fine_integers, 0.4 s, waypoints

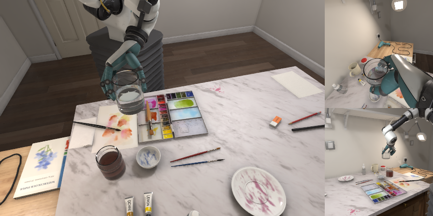R 456 -494 275, 57 -42 -71, -59 -81 0, 69, tips 15 6 125, 21 90 125, 4 91 125, -13 87 122, -26 84 111. Camera 747 -755 577, -41 58 -70, 84 54 -5
45556,-49428,27546,25686,-8435,10643,6920,1502,604,12451,2106,8998,12534,381,9050,12530,-1276,8657,12162,-2646,8414,11055

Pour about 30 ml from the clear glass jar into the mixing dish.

45643,-49484,27459,25692,-8451,10660,5480,1716,4919,11490,2020,6527,12340,398,7682,12423,-1272,8118,12137,-2797,8785,10940
